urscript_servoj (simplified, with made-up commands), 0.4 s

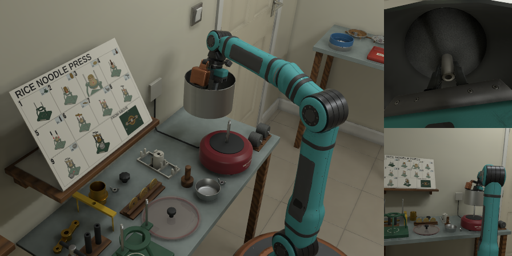R joints 30 -2 96 14 93 -114, 567 -233 223, 1 27 -96, -99 11 2, 27. Camera -34 1256 1189, 33 -75 -58, -89 -44 6
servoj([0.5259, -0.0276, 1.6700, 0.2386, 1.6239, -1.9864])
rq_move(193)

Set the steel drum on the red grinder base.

servoj([0.5082, -0.1654, 1.6883, 0.2383, 1.7295, -1.9490])
rq_move(255)
